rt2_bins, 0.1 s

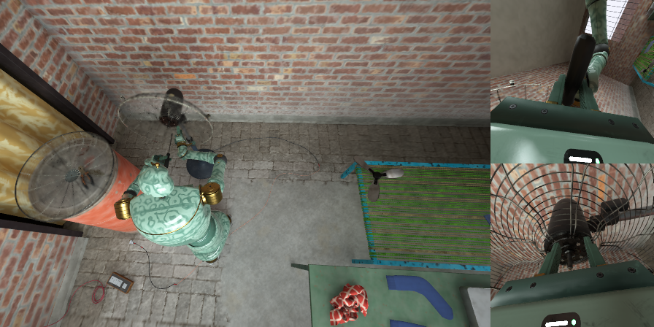R 667 -20 1005, 99 9 3, 4 -2 -100, 44. L 448 74 993, -18 -84 51, -15 -49 -86, 26. Base. Camera -298 -416 2359, 40 -3 -91, -17 -98 -4

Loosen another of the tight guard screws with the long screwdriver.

0 128 128 128 128 128 128 152 128 128 128 128 128 128 254 128 128 128
